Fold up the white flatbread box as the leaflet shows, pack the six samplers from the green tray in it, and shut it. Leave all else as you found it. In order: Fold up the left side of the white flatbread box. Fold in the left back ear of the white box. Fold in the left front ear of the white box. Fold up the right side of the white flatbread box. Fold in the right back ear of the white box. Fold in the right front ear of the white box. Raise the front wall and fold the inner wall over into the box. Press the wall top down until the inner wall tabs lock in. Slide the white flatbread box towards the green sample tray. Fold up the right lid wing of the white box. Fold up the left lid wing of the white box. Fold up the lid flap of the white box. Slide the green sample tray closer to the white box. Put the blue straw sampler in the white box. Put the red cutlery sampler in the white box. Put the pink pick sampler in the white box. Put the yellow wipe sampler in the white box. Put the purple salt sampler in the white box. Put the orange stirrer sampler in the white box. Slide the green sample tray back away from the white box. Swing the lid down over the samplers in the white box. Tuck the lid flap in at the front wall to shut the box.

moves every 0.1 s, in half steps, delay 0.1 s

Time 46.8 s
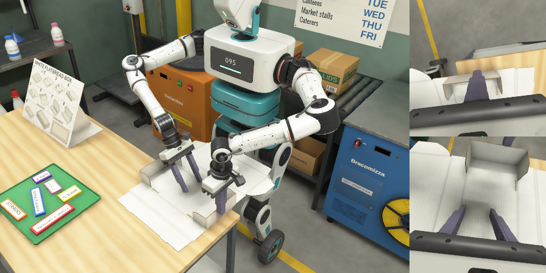C536 R487741492537586464431500427065e427657577 L511728451501600499432500427000e581638456

L441452512495500507500
L417474515490500509500
L404488513488500511500
L403492506488500513540
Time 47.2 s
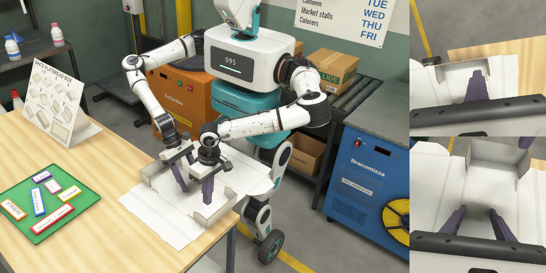C536 R487741492538586464431500427065e427657577 L495720454494600493432491427000e571634457

R499534511504498504500 L407496486488500513540e438496515
R499534511501498507500 L411500470485500513540e444504515
R499534511498498510500 L412502458485500513540e445510517
R498534510498498510500 L415504453486500515540
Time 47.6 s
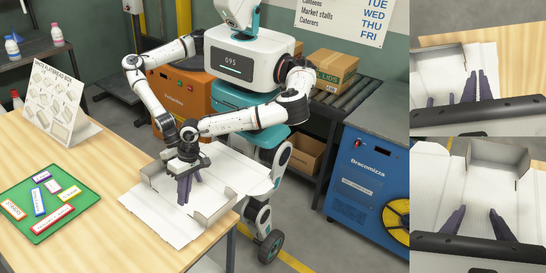C536 R487741492535585462431496427065e427656577 L475720449485597483434477429029e558635461

R498534510498498510500e503500495 L415504450485500516500
R498534510498498510500e503502495 L415504450484500515500
R498534510497498511500e505506493 L418506453485500513500
R497534508498500510500 L426514456487500512500
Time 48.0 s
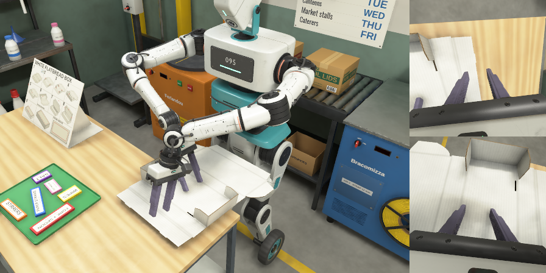C536 R487740492531585457432488428065e426654577 L457720439475593473437463432048e546639466

R497536508501500507500 L445530463490500509500
R497536508 L466544471
L480556478
L487558482
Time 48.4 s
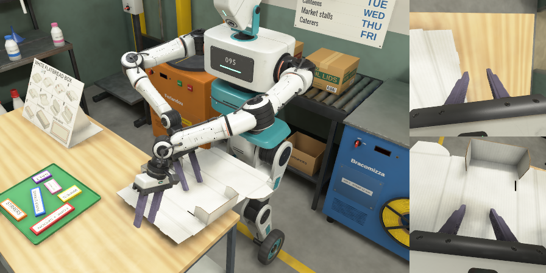C536 R487740492529585455432485428065e426654578 L448728434472591469438458434048e538648471

L492538491
hold
L500504494500500500500
hold
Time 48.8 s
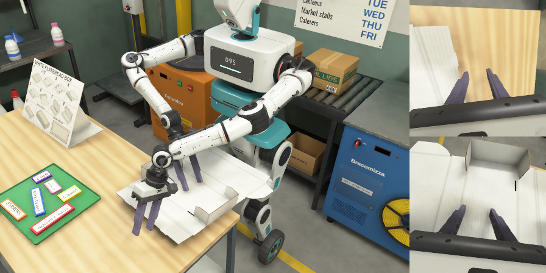C536 R487740492529585455432485428065e426654578 L447733433471590468438457434048e536651473

hold
hold
L499502499
L497504497
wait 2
